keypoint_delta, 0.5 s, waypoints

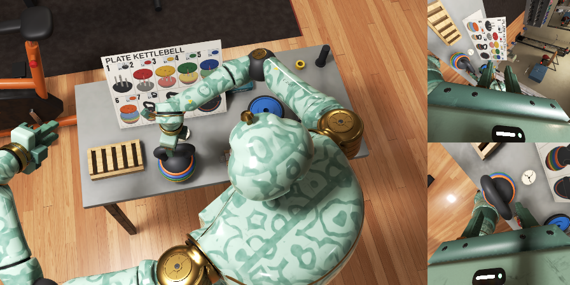R -132 1226 537, -4 100 0, 21 1 98, 70. L -413 960 454, 32 57 76, 22 -82 52, 26. Base. Camera 1462, 0 92 40, 100 0 0

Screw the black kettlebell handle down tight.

R567463481429486521429482521 L501500500499500500499500500 B500500500
